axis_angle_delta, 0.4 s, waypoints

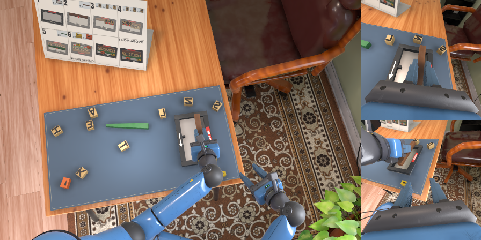R 490 -172 850, 53 63 -57, 76 -65 0, 46. L 591 28 819, 75 33 -57, 41 -91 1, 19. Base. Camera 170 -10 2211, 31 8 -95, 27 -96 0

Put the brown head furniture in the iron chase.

right position: 0.0 0.0 -0.1; rotation: -0.16 -0.45 -0.88 0.6
left position: 0.0 0.0 -0.6; rotation: -0.17 0.46 0.87 0.1; gripper: 1.6
base: -0.1 0.0 0.0
